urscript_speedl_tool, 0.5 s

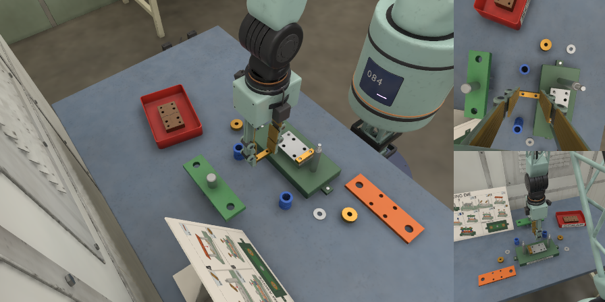R 48 710 511, -2 100 -1, 82 2 58, 57. Base. Camera 790, -5 81 59, 100 6 0

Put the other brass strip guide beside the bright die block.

speedl(in_tool([0.024, 0.148, -0.046, -0.01, 0.00, -0.01]), a=5)
rq_move(188)
set_base([0.000, 0.000, 0.000])
